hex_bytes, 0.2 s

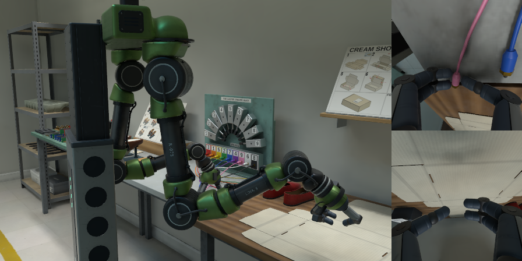R 412 441 979, 42 81 41, -70 0 72, 23, tips 0 -20 130, 12 20 130, -12 20 130. L 61 561 1432, 0 95 -33, 90 15 41, 14, tips 0 16 128, 12 -16 130, -12 -16 130. Base. Camera 564, 0 17 99, 100 1 0

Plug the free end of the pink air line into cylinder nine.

800800800800800800D188008008008008008008008008007FF7FF7F9800800800F0B8007D87FC800827800800827800800800800
